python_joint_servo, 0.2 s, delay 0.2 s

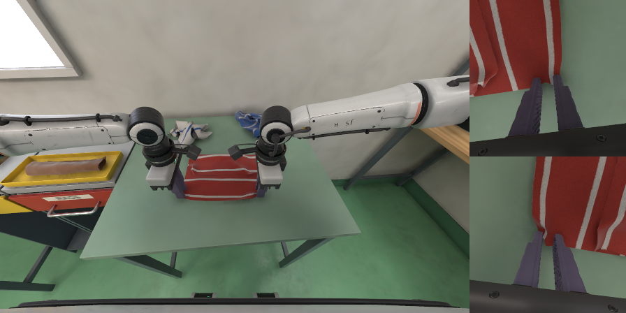R joints 101 26 -112 108 -86 71 -11, 405 -83 864, 0 0 -100, 100 2 0, 16. L joints 91 45 -101 115 86 -80 -19, 403 172 864, 0 -1 -100, -100 -1 0, 18. Torso joints 347. Base. Head 0 48. Camera 148 0 1314, 67 0 -74, 0 -100 0
right.servo_j([1.756, 0.450, -1.947, 1.881, -1.499, 1.238, -0.200])
right.gripper.move(0.016)
left.servo_j([1.593, 0.781, -1.764, 2.005, 1.509, -1.396, -0.335])
left.gripper.move(0.018)
torso.move(0.347)
base.move(0.000, 0.000, 0.000)
head.move(-0.001, 0.839)

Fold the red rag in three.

right.servo_j([1.750, 0.444, -1.949, 1.859, -1.493, 1.243, -0.218])
right.gripper.move(0.008)
left.servo_j([1.589, 0.773, -1.766, 1.988, 1.505, -1.395, -0.342])
left.gripper.move(0.007)
